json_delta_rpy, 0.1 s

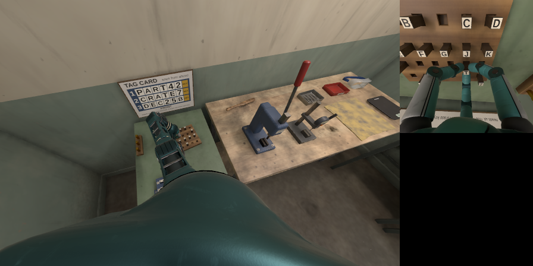R 533 249 45, 13 9 -99, -7 99 8, 10, tips 0 -14 152, 12 7 152, -11 6 152. Base. Camera 99 9 823, 53 7 -84, 12 -99 0

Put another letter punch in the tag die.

{"arm": {"position": {"x": -0.1, "y": 0.0, "z": 6.8}, "grip": 0.00, "index": {"index_x": 1.0, "index_y": 0.0, "index_z": 0.0}}}
